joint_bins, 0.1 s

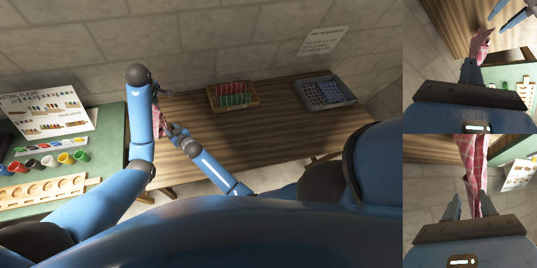R joints -33 -4 96 -11 -26 7, 541 63 216, 82 43 -38, -49 87 -7, 44. L joints -14 28 107 -5 -115 69, 600 105 377, 35 0 -94, -80 53 -30, 3. Torso joints 845. Base. Camera 94 -12 932, 47 -9 -88, -19 -98 0

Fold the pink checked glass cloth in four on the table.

128 133 121 128 130 128 118 128 128 128 128 128 128 9 128 128 128 128
